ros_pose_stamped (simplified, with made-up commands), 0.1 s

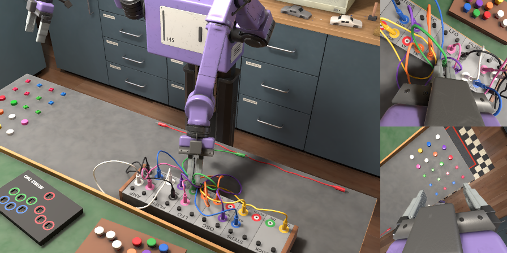R 354 -475 244, 39 -19 -90, -43 -90 0, 94. L 595 285 75, 55 19 -81, 34 -94 0, 10. Base. Camera 1394 691 972, -70 -37 -62, -46 89 0
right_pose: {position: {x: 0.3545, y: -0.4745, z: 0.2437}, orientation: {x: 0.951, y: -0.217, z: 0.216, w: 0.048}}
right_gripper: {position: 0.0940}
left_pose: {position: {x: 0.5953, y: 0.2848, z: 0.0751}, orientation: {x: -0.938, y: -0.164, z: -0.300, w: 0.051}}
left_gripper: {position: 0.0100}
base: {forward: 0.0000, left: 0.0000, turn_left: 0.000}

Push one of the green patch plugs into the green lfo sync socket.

right_pose: {position: {x: 0.3547, y: -0.4745, z: 0.2438}, orientation: {x: 0.951, y: -0.217, z: 0.216, w: 0.048}}
left_pose: {position: {x: 0.5937, y: 0.2852, z: 0.0659}, orientation: {x: -0.939, y: -0.164, z: -0.297, w: 0.050}}
left_gripper: {position: 0.0000}
base: {forward: 0.0001, left: 0.0000, turn_left: 0.000}
